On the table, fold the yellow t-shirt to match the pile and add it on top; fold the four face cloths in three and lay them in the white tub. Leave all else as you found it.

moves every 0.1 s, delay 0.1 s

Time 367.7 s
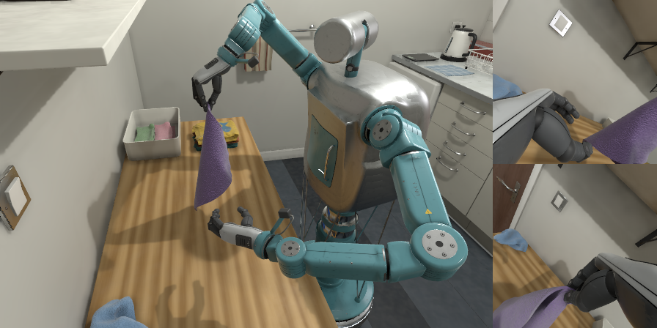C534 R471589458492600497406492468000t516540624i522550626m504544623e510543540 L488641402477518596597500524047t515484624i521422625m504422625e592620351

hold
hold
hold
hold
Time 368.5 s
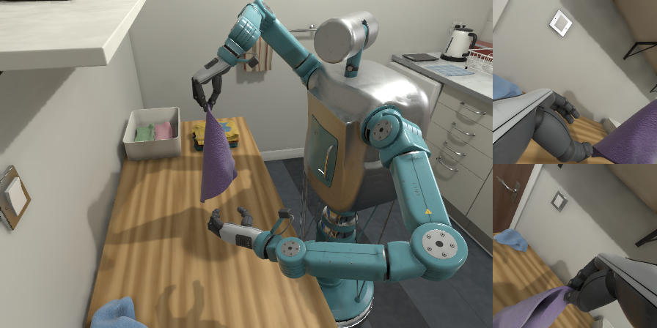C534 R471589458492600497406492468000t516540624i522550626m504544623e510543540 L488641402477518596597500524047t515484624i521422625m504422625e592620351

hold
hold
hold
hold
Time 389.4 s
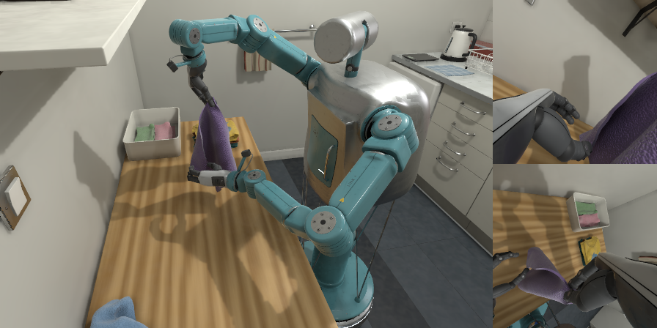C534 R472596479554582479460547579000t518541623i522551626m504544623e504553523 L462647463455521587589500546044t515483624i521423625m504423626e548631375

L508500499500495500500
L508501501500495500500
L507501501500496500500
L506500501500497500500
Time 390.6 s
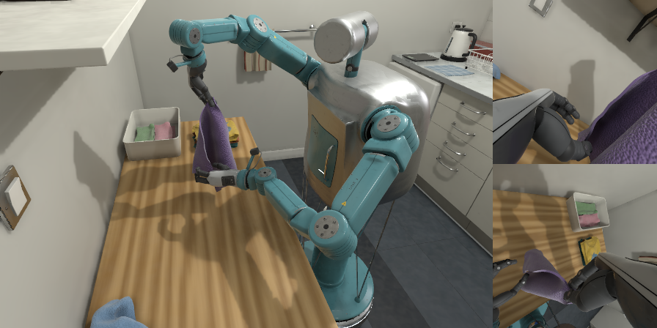C534 R472596479554582479460547579000t518541623i522551626m504544623e505553522 L467647462447521582584500554044t515483624i521423625m504423626e550634375

hold
hold
hold
hold
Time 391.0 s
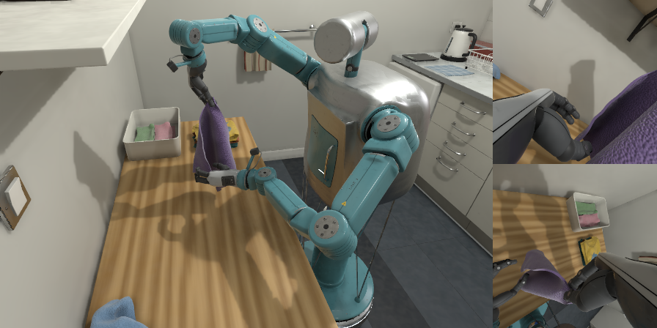C534 R472596479554582479460547579000t518541623i522551626m504544623e505553522 L467647462447521582584500554044t515483624i521423625m504423626e550634375

hold
hold
hold
hold
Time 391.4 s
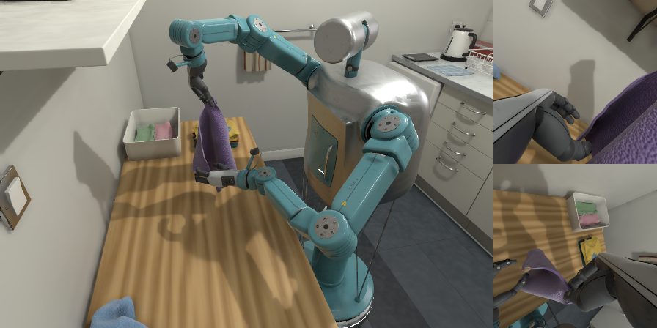C534 R472596479554582479460547579000t518541623i522551626m504544623e505553522 L467647462447521582584500554044t515483624i521423625m504423626e550634375

hold
hold
hold
hold
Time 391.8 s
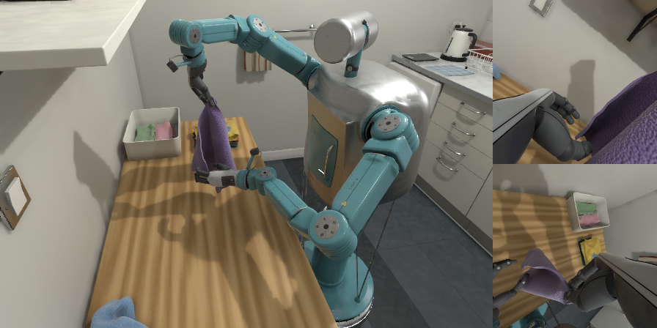C534 R472596479554582479460547579000t518541623i522551626m504544623e505553522 L467647462447521582584500554044t515483624i521423625m504423626e550634375

hold
L499501502
L498501505500499500500
L497502508500498500500
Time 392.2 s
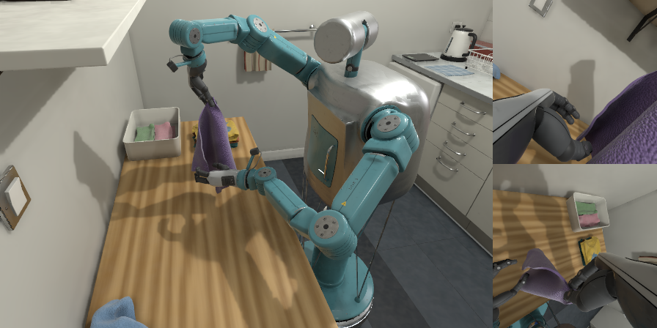C534 R472596479554582479460547579000t518541623i522551626m504544623e505553522 L467647462447521582584500554044t515483624i521423625m504423626e550634375

L496502510500498500500
L495502510500498500500
L496502510501498500500
L497501508500498500500
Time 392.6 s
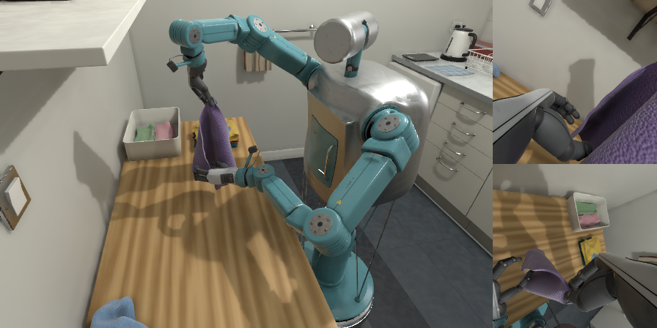C534 R472596479554582479460547579000t518541623i522551626m504544623e505553522 L465648466445521581583500556044t515483624i521423625m504423626e547636380

L497501505
L498500503500499500500
L500500501
hold
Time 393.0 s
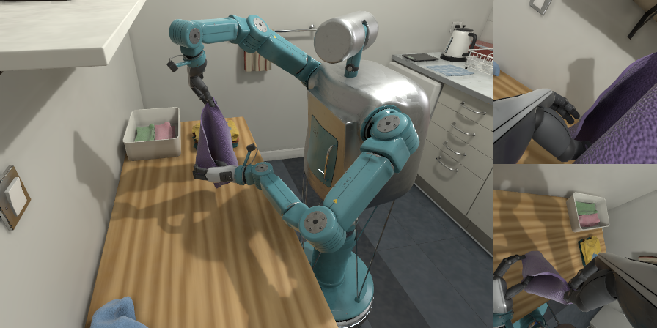C534 R472596479554582479460547579000t518541623i522551626m504544623e505553522 L464649469444521580582500558044t515483624i521423625m504423626e546637383

hold
hold
hold
hold
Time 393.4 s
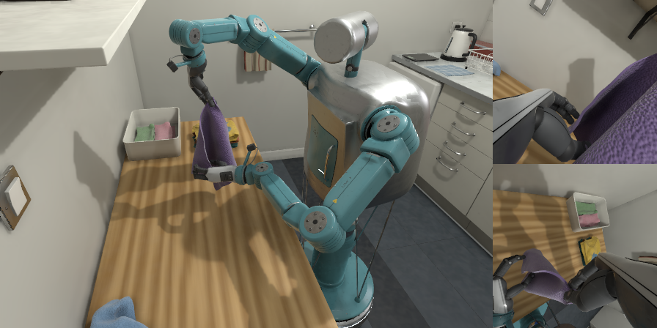C534 R472596479554582479460547579000t518541623i522551626m504544623e505553522 L464648469443521580581500558044t515483624i521423625m504423626e546637383

hold
hold
hold
hold
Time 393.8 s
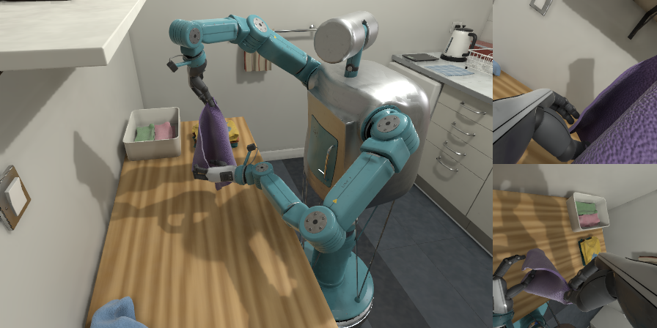C534 R472596479554582479460547579000t518541623i522551626m504544623e505553522 L464648469443521580581500558044t515483624i521423625m504423626e546637383

hold
hold
hold
hold
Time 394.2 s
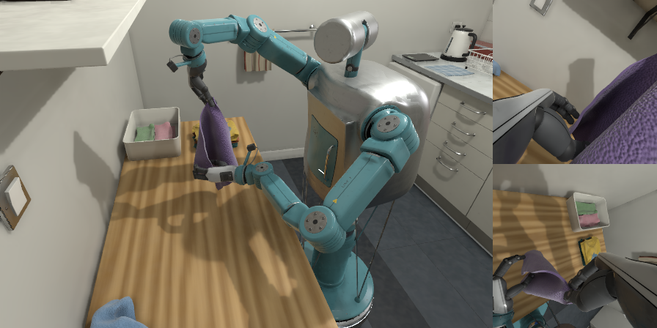C534 R472596479554582479460547579000t518541623i522551626m504544623e505553523 L464648469443521580581500558044t515483624i521423625m504423626e546637383

hold
hold
hold
hold
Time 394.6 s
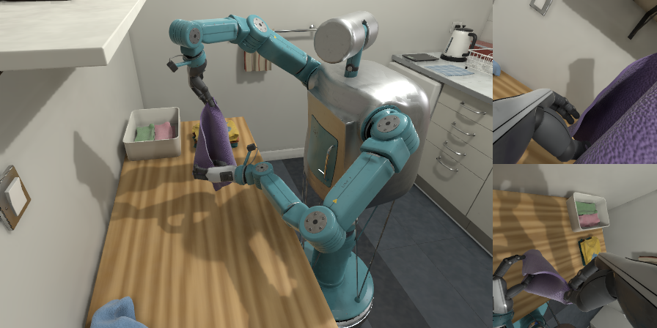C534 R472596479554582479460547579000t518541623i522551626m504544623e505553523 L464648469443521580581500558044t515483624i521423625m504423626e546637383

hold
hold
hold
hold
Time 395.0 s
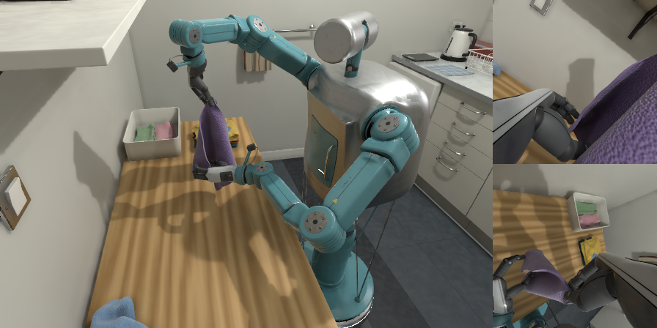C534 R472596479554582479460547579000t518541623i522551626m504544623e505553522 L464648469443521580581500558044t515483624i521423625m504423626e546637383

hold
hold
hold
hold
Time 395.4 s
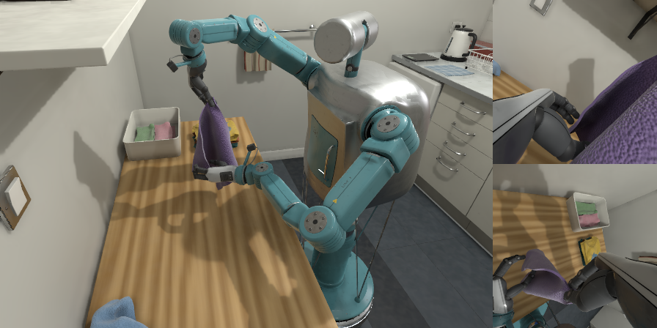C534 R472596479554582479460547579000t518541623i522551626m504544623e505553522 L464648469443521580581500558044t515483624i521423625m504423626e546637383

hold
hold
hold
hold
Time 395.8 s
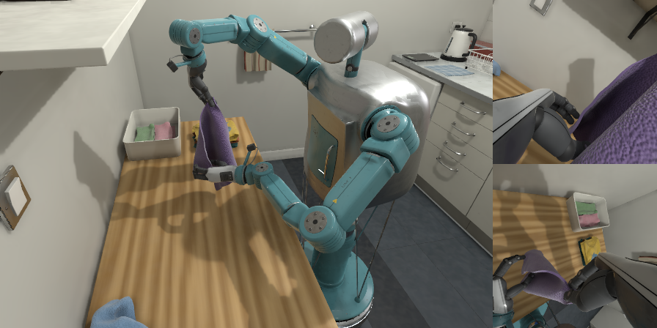C534 R472596479554582479460547579000t518541623i522551626m504544623e505553522 L464648469443521580581500558044t515483624i521423625m504423626e546637383

hold
hold
hold
Lm500501499
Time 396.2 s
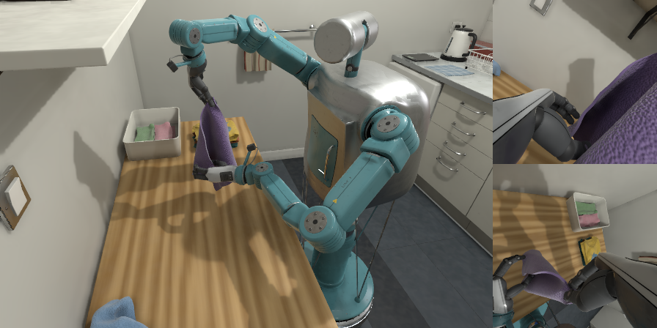C534 R472596479554582479460547579000t518541623i522551626m504544623e505553522 L464648469443521580581500558044t515483624i521423625m504423626e546637383

Lt500495500i500504500m500506499
Lm500505500
Li500504500m500504500
Lt500496500i500504500m500504500
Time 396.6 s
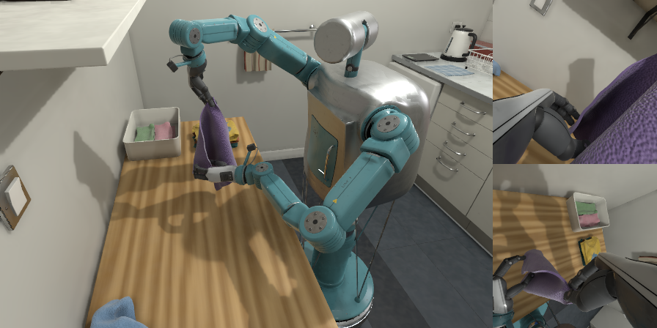C534 R472596479554582479460547579000t518541623i522551626m504544623e505553522 L464648469443521580581500558037t515480624i521426625m504428625e546637383

Li500504500m500504500
Lt500497500i500504500m500504500
Lt500497500i500504500m500504500
Lt500496500i500504500m500504500
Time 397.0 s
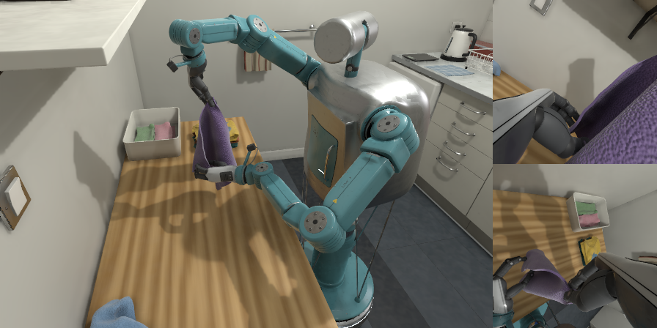C534 R472596479554582479460547579000t518541623i522551626m504544623e505553522 L464648469443521580581500558029t516476624i521431625m504432625e546637383

Li500504500m500504500
Lt499496500i500504500m500504500
Lt499496500i500504500m500504500
Lt500496500i500504500m500504500
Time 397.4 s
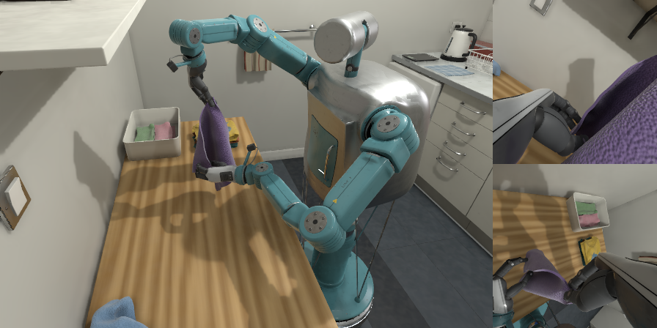C534 R472596479554582479460547579000t518541623i522551626m504544623e505553522 L464648469443521580581500558020t515472624i521436625m504437625e546637383

Lt500496500i500504500m500504500
Lt500496500i500504500m500505500
Lt500496500i500505500m500505500
Lt500496500i500505500m500505500
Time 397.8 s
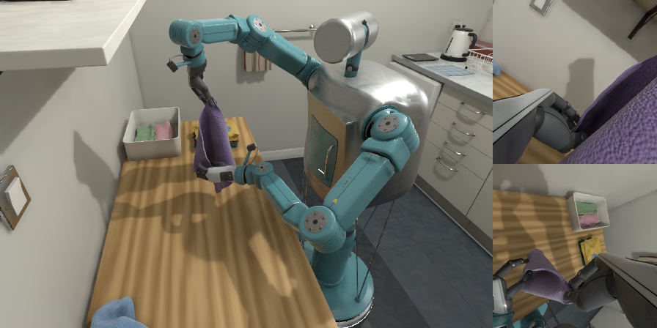C534 R472596479554582479460547579000t518541623i522551626m504544623e505553522 L464648469443521580581500558010t515467624i521441625m504442625e546637383

Lt500496500i500505500m500505500
Lt500496500i500505500m500505500
Lt500495500i500505500m500505500
Lt500494500i500506499m500506500
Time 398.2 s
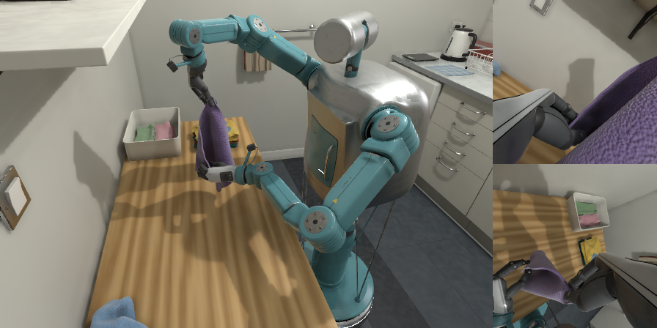C534 R472596479554582479460547579000t518541623i522551626m504544623e505553522 L464648469443521580581500558002t515464625i521446626m504448626e546637383

Lt500495499m500503499
Lt502479493i498514495m501508496
Lt504464483i497523489m501514492
Lt506455475i496529484m501517490
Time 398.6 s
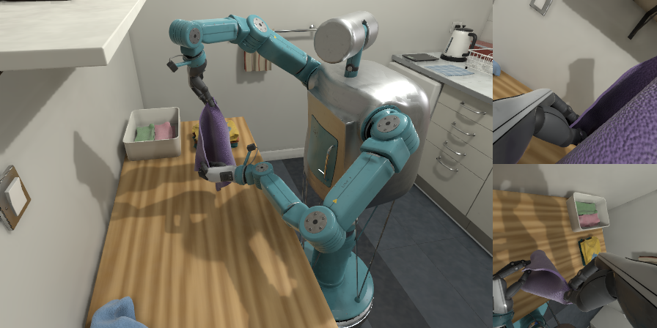C534 R472596479554582479460547579000t518541623i522551626m504544623e505553522 L464648469443521580581500558000t515464626i521449626m504449627e546637383

Lt506456475
hold
hold
Lm501518490
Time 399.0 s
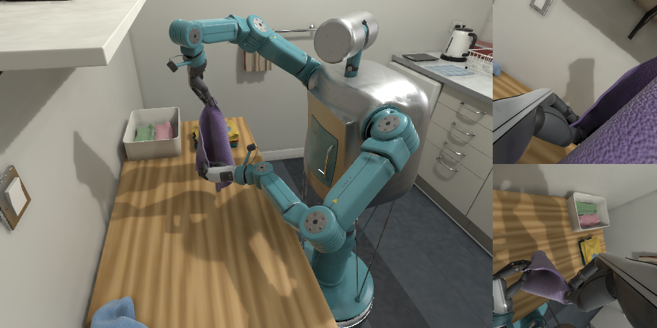C534 R472596479554582479460547579000t518541623i522551626m504544623e505553522 L464648469443521580581500558000t515462625i521451625m505449627e546637383

hold
hold
Lt505457476i496527484
hold
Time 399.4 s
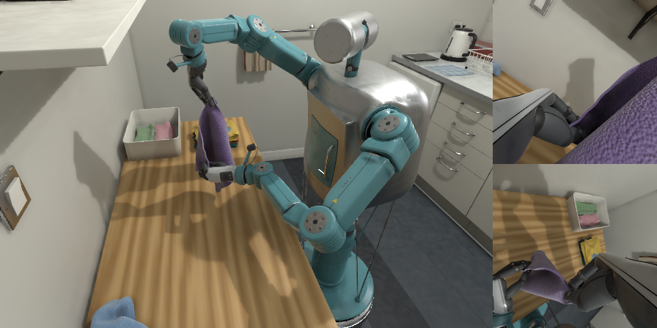C534 R472596479554582479460547579000t518541623i522551626m504544623e505553522 L464648469443521580581500558000t516462625i522451625m503451626e546637383

hold
hold
hold
hold
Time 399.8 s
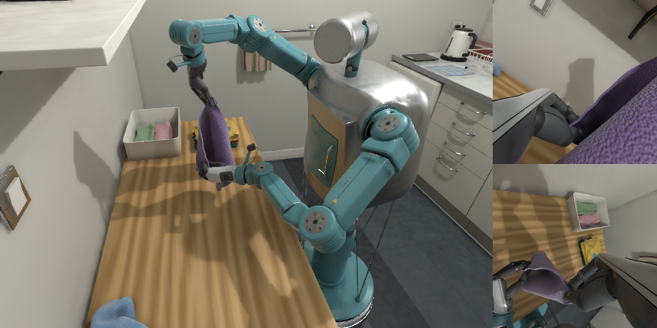C534 R472596479554582479460547579000t518541623i522551626m504544623e505553522 L464648469443521580581500558000t516462625i521451625m503451626e546637383

hold
hold
hold
hold
